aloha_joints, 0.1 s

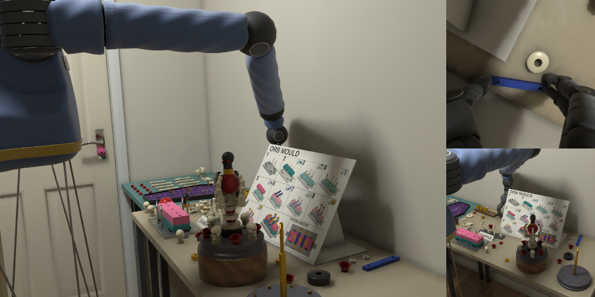R joints 90 5 -127 71 -52 10 38, 864 50 25, 3 4 -100, -53 85 2, 108, tips 0 -69 177, 15 59 178, -15 63 177. Torso joints 837. Base. Camera 53 -1442 505, 37 92 -15, 92 -38 -5
[1.567, 0.086, -2.209, 1.235, -0.912, 0.177, 0.665, 0.71, 0.000, -0.069, 0.177, 0.015, 0.059, 0.178, -0.015, 0.063, 0.177, 0.837, 0.000, 0.000, 0.000]

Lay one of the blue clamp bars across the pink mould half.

[1.571, 0.067, -2.221, 1.232, -0.922, 0.205, 0.528, 0.68, 0.000, -0.067, 0.178, 0.015, 0.059, 0.178, -0.015, 0.059, 0.179, 0.837, 0.000, 0.000, 0.000]
